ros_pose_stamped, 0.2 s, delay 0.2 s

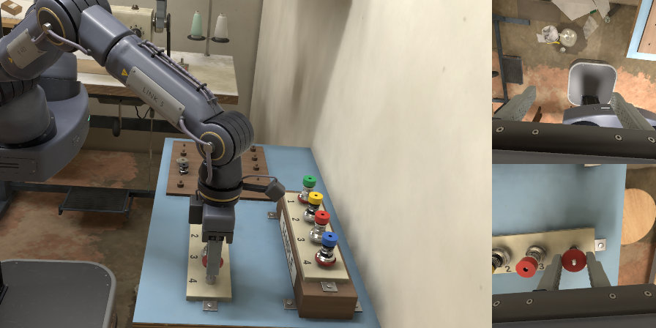R 492 -578 910, 0 0 -100, -2 -100 0, 35. L 356 206 1124, 0 0 -100, 0 -100 0, 110. Base. Camera 430 -1270 1451, 13 88 -46, 99 -9 11
right_pose: {position: {x: 0.4918, y: -0.5776, z: 0.9100}, orientation: {x: 1.000, y: -0.011, z: -0.002, w: 0.000}}
right_gripper: {position: 0.0348}
left_pose: {position: {x: 0.3558, y: 0.2057, z: 1.1236}, orientation: {x: -1.000, y: 0.000, z: 0.001, w: 0.001}}
left_gripper: {position: 0.1100}
base: {forward: 0.0000, left: 0.0000, turn_left: 0.000}

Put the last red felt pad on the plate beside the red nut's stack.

right_pose: {position: {x: 0.4917, y: -0.5780, z: 0.8984}, orientation: {x: 1.000, y: -0.011, z: -0.003, w: 0.000}}
right_gripper: {position: 0.0287}
left_pose: {position: {x: 0.3558, y: 0.2057, z: 1.1236}, orientation: {x: -1.000, y: 0.000, z: 0.001, w: 0.000}}
